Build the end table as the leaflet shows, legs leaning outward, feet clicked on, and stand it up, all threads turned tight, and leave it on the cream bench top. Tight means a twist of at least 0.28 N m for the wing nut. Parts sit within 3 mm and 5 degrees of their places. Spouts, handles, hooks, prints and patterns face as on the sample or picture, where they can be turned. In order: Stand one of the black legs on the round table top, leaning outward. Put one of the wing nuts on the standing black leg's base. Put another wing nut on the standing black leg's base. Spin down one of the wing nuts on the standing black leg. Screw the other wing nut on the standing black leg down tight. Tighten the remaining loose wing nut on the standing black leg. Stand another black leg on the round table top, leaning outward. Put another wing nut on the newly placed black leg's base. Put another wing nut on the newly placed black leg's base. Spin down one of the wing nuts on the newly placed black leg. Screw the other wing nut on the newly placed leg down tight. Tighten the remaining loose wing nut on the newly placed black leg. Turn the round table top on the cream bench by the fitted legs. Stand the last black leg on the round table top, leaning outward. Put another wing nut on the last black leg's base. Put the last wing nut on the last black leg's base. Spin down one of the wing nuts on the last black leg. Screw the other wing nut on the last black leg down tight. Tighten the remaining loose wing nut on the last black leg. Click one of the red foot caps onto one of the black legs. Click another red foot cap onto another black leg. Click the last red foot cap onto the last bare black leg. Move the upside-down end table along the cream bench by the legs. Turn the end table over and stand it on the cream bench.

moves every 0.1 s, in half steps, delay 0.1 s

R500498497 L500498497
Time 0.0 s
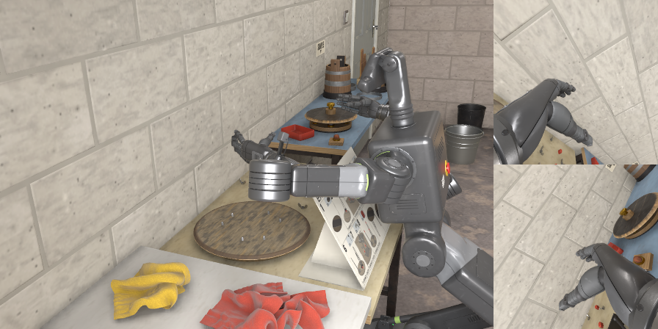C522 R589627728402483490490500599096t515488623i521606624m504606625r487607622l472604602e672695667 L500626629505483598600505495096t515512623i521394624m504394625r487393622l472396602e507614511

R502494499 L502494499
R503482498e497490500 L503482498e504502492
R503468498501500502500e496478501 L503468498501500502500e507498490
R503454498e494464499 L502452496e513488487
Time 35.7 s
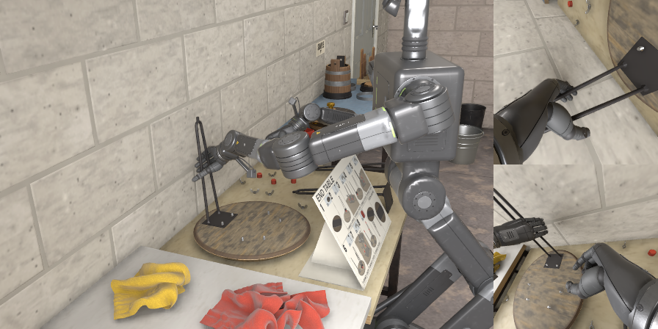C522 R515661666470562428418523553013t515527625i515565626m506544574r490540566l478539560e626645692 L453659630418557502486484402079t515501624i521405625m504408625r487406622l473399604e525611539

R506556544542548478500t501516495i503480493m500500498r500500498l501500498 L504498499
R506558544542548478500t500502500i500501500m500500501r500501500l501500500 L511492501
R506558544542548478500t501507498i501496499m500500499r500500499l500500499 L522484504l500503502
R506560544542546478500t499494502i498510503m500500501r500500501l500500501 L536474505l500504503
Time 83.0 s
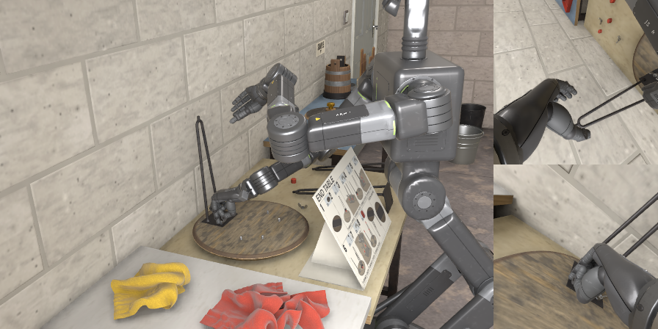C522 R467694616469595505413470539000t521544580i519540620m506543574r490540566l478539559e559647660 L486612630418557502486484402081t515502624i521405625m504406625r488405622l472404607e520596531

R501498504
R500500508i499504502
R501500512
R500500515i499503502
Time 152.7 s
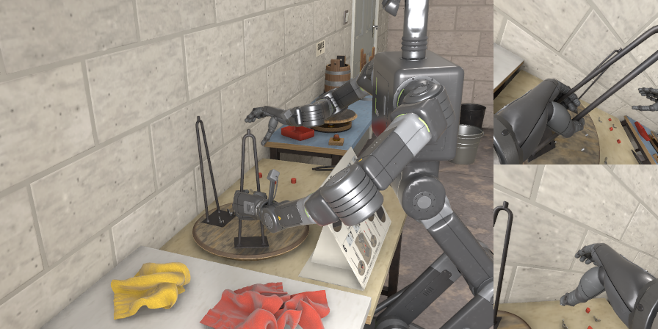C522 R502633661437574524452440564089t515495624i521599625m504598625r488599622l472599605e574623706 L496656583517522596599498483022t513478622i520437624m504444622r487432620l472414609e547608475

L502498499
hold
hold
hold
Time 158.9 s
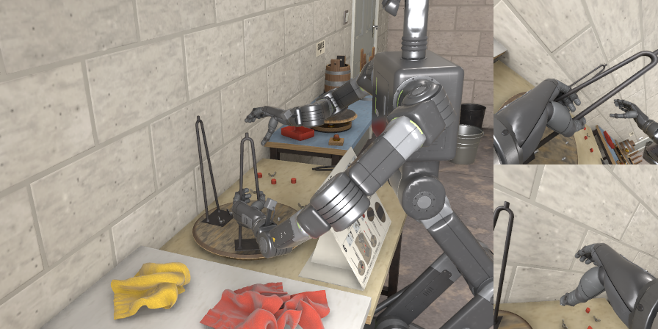C522 R502633661437574524452440564089t515495624i521599625m504598625r488599622l472599605e574623706 L496656583523487597597506478022t516477623i521437624m504444622r488442619l474422609e543616484

L505492503
L505486503t503466489i499516496
L504480501
L502474499
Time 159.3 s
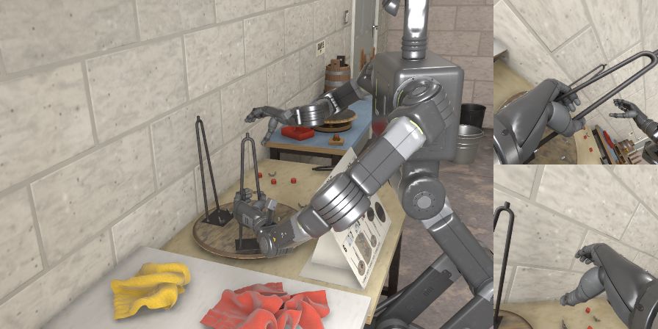C522 R502633661437574524452440564089t515495624i521599625m504598625r488599622l472599605e574623706 L497655583522487597597506478022t515477623i520437624m504444622r488442619l473422609e543616484

L503476503500500500500
L503480510
L504486515
L505490519
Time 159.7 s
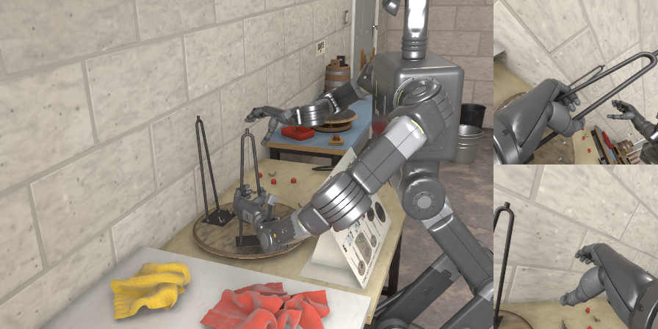C522 R502633661437574524452440564089t515495624i521599625m504598625r488599622l472599605e574623706 L497652585522487597597505478022t515477623i520436624m504444622r488442619l473422609e543615483

L505494519
L504496515
L503496510498502501500
L504494507
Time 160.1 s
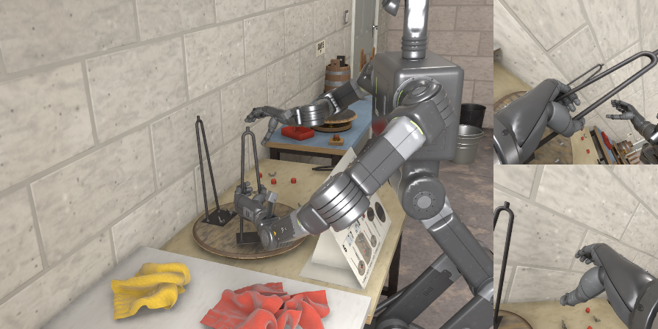C522 R502633661437574524452440564089t515495624i521599625m504598625r488599622l472599605e574623706 L498652588523487596597505477022t515477623i520436624m504444622r488442619l473422609e543616485

hold
hold
hold
hold
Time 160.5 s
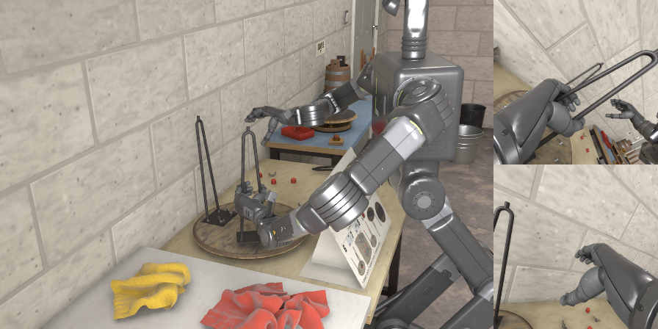C522 R502633661437574524452440564089t515495624i521599625m504598625r488599622l472599605e574623706 L498652588523487596597505477022t515477623i520436624m504444622r488442619l473422609e542616485

hold
L501494498499500502500
L501494496
L500494494
hold
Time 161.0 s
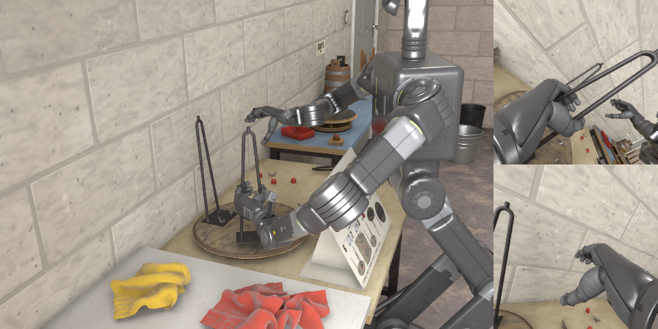C522 R502633661437574524452440564089t515495624i521599625m504598625r488599622l472599605e574623706 L498652588523487596597506477022t515477623i520436624m504444622r488442619l473422609e543616485

hold
L502498501
L502500501
L502504501
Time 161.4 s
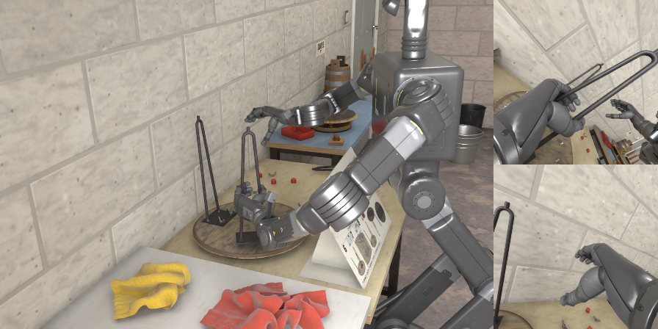C522 R502633661437574524452440564089t515495624i521599625m504598625r488599622l472599605e574623706 L497653587524487596597506477022t515477623i520436624m504444622r488442619l473422609e543616485

L502504499
L502504499
L502504499
L502504499
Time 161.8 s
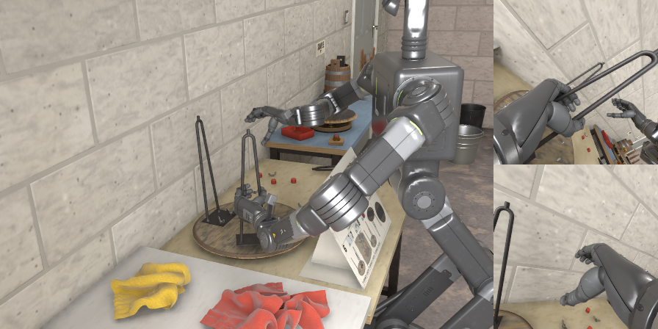C522 R502633661437574524452440564089t515495624i521599625m504598625r488599622l472599605e574623706 L497655587523487596597506477022t515477623i520436624m504444622r488442619l473422609e543617486

L502504499
L502502499
L502500499
hold
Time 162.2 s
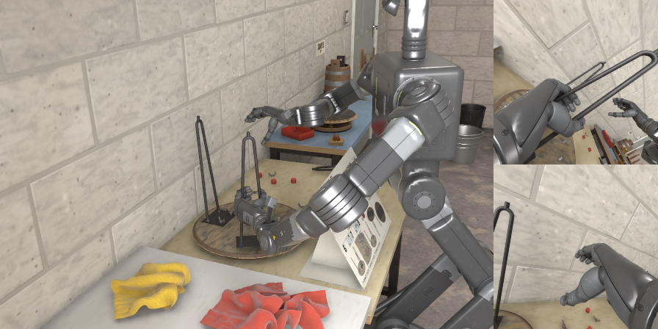C522 R502633661437574524452440564089t515495624i521599625m504598625r488599622l472599605e574623706 L497656587524487596597506477022t515477623i520436624m504444622r488442619l473422609e543618486

L502498501
hold
hold
L503500497494500502500
L504502493492500500500
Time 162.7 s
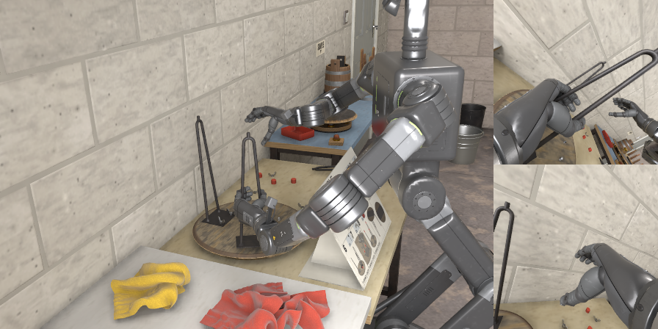C522 R502633661437574524452440564089t515495624i521599625m504598625r488599622l472599605e574623706 L497657587524488596597506477022t516477623i521436624m504444622r488442619l473422609e543618486

L503504489490500501500
L505506486490500501500
L502506485488500501500i500517495r499500501l499502500
L502506485489500499500
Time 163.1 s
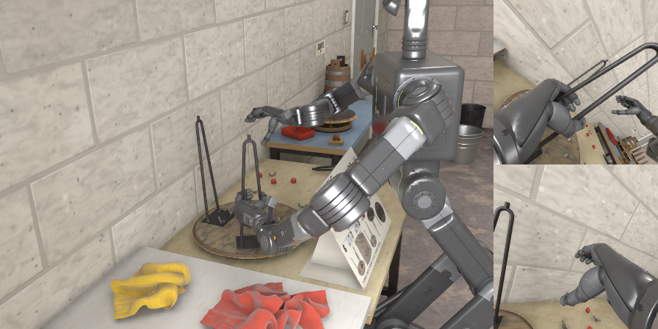C522 R502633661437574524452440564089t515495624i521599625m504598625r488599622l472599605e574623706 L498658584524493597597505477022t516477623i521437624m504444622r488441619l473421609e543616484

L501504489489500499500
L502504493i499514497r500502499l500504500
hold
L501500498
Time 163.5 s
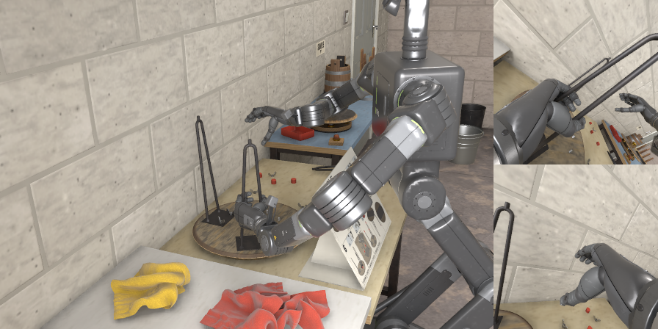C522 R502633661437574524452440564089t515495624i521599625m504598625r488599622l472599605e574623706 L498659583524496597597504476022t516477623i522437624m504444622r487442619l473421608e544615483

hold
Lt502466489i499517495
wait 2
Ri499500500m500499500 Li499515496l500504501
Rt500498500i498502500m500486498r500493500l500498501
Rt500496499i496505499m500459483r500465492l502480505
Rt500494499i495506499m501453464r501446470l505452495
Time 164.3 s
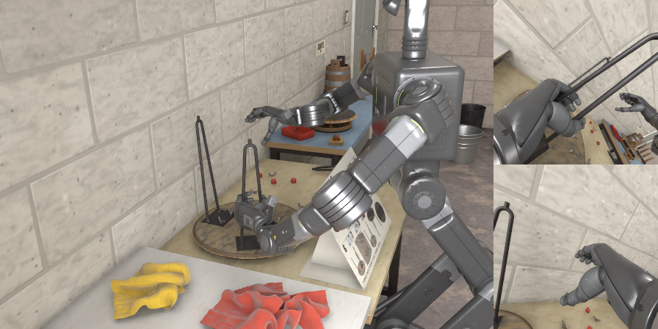C522 R502633661437574524452440564082t515493624i519602625m504578621r488584621l473592608e574623706 L498659583524497597597504476021t516478623i522438624m504444622r487442619l473420609e543615483

Rt500495499m502466455r502455454l507444469 Ll500504500
Rr502480456l504466452
Rr501496476
Rm501499496l500501486
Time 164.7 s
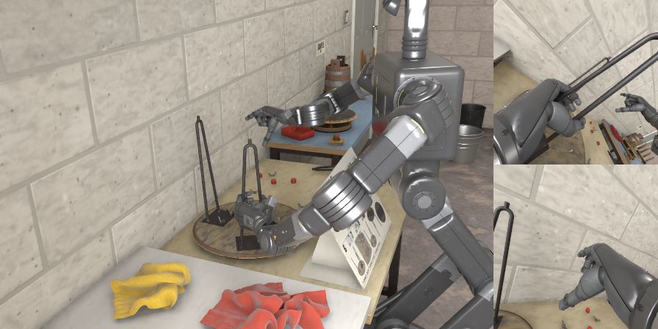C522 R502633661437574524452440564072t515488623i515606624m506544576r490540569l479538565e574623706 L498659583524497597597504476021t516477623i522438624m504444622r487442619l473421608e543615483

Rr500500498l500501496
Rr500500498l500501497 L502494499498500501500
Rr500500499l501500498
Rl501500499
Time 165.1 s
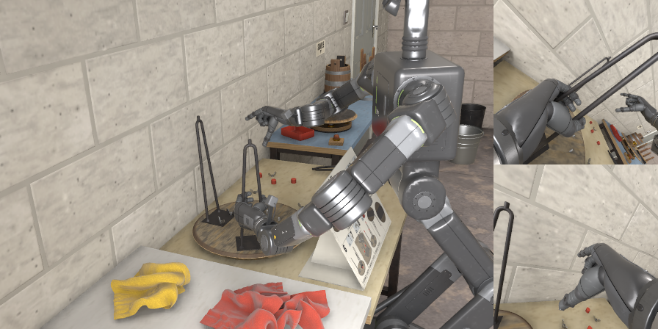C522 R502633661437574524452440564072t515488623i515605624m506543575r490540566l479539560e574623706 L498659583524497597597504476021t516477623i522438624m504444622r487442619l473421608e543615483

hold
L502494499498500501500
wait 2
Lt501466489l501504500
R502502501498502501500t500503501i500492502 L502500499500498500500t501476494i499510498l501503500
R503518512492510500500t500508501i500486501 L501502498t500493499i500503499r500501500l500501500
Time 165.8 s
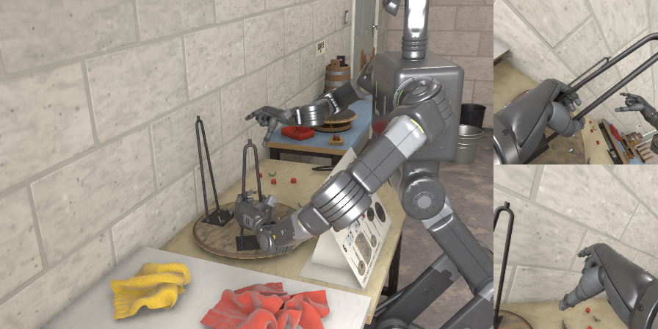C522 R502633661437574524453440564070t515489623i515603624m506543575r490540566l479539560e574623706 L498659583524496597597504476022t515478623i522437624m504444622r487442619l473421608e543615483

R504540522484518502500t500511501i500485501 L501504498t501500500i500499500m500499500r500499500l500499500
R503562532476528502500t500512500i500488500 L501504498496498499500t500501500i500499500m500498500r500498500l500498500
R503576541471534502500t500511500i500488500 Li500499500m500497500r500497500l500498500
R502586545467540501500t500512500i500488500e522528490 Lt499500500i500498500m500497500r500497500l500498500
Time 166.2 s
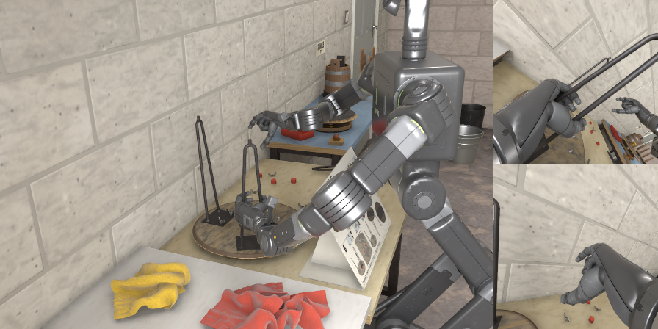C522 R502644667440577523465449579046t515503624i516584625m506543575r490540566l479539560e578628704 L498659583523497597597504477028t516481623i523435624m504443621r487440619l473418608e544615483

R501590549465540501500t500513500i500488500 L501500498500500500500t499504500i500492500m500491501r500491501l500497500
R501590549464542504500t500511500i500488500 L501500498t499512501i499483501m500479503r500483502l499485498
R503592549464542504500t500510500i500488500 Lt499519501i499479501m500480504r500477502l500487498
R503592549463542502500t500509500i500495500 Lt500518500i499481500m500476502r500482502l500488496
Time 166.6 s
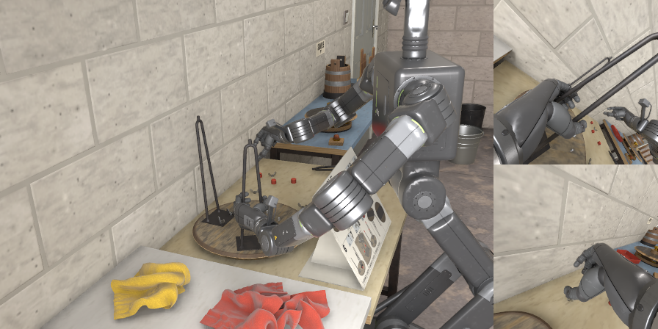C522 R502662676445581520489470595023t515518625i516569626m506543575r490540566l479539560e583634702 L498660583523497597597503477057t515493624i522418625m504423625r487422621l472405607e544615483

R504592551463542502500t500510500i500495500e522524488 Lt500510500i499488500m500483501r500484501l500496498
R503590549466540503500t500510500i500496500e518520489 Lt500502500m500489500r500490500l500499500
R502592545468536503500t500509498i501487497m500500498r500500499l500500499 L499498498t500498500l500502501
R503584532475528501500t500501500i500498500m499500500r500501500 Ll500504502
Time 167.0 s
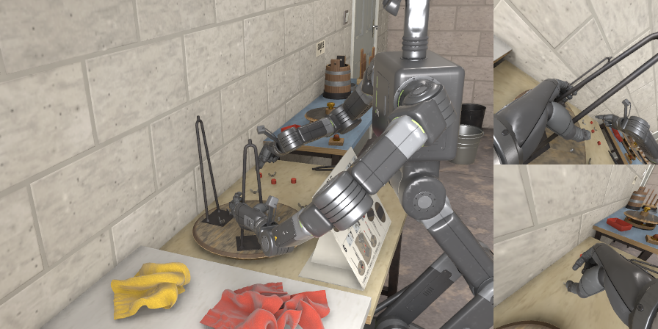C522 R503680685448584514515493599007t515530624i516561625m507543574r490540566l479539560e587638699 L498660583523497597597503477081t515502624i521406625m504407626r487406622l473401605e544615483

R502574522484518500500t500503499i500498499 L501498496m500499500
R500556508t501514496i502489496m500500498r500500498l500500498 L499496490494500500500
R501540504498504501500t500501501i499503501m501500500r500499500l500500501 L497492480487500499500
R502520499m500500501r500500501l500500501 L493482467483500498500
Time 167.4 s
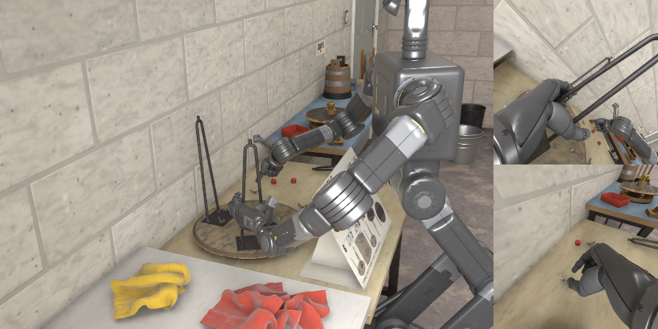C522 R503691688449585512523500597000t516538622i517553623m506543573r490540565l479539558e588642696 L498659582523499597597503477080t515501624i521406625m504406626r487406622l473404607e544613481

Rt499493502r500500501 L492474455479500500500
L488464441475500501500
L486460435473500499500
L486462442477500498500
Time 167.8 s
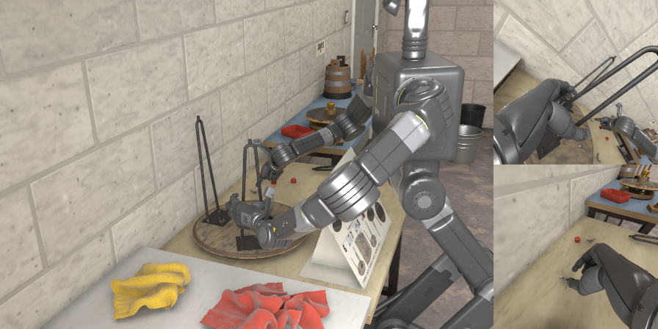C522 R503693688449585513524500597007t515531624i515562626m506543575r490540566l478539560e588642696 L495655572523513596597499477080t515501624i521406625m504406626r487405622l473405607e547601473

L489470453481500499500
R500498500 L495482472
hold
hold
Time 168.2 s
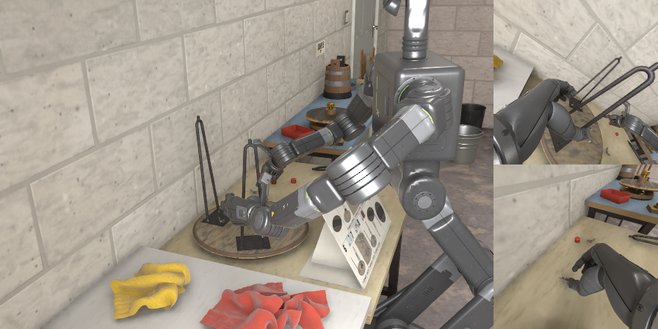C522 R503693688449585513524500597007t515531624i515562626m506543575r490540566l478539560e588642696 L494651564523524594597496477080t515501624i521406625m504406626r487405622l473405607e549594469

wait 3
R500498500 L501498502
hold
hold
R500500500
hold
hold
R500502500
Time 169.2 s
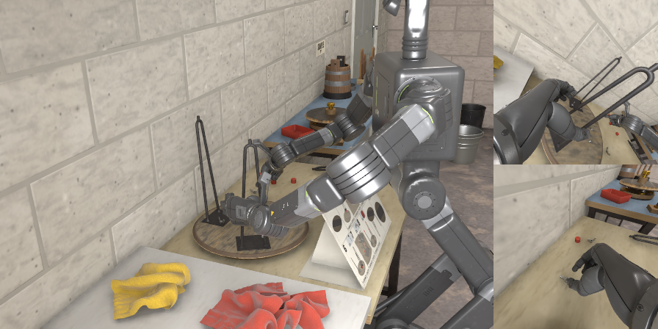C522 R503693688449585513524500597007t515531624i515562626m506543575r490540566l478539560e588642695 L494651565523523594597496477080t515501624i521406625m504406626r487405622l473405607e548594469

R500510500500498500500
R501518502
R501526502e499502498
R500526500e497502497
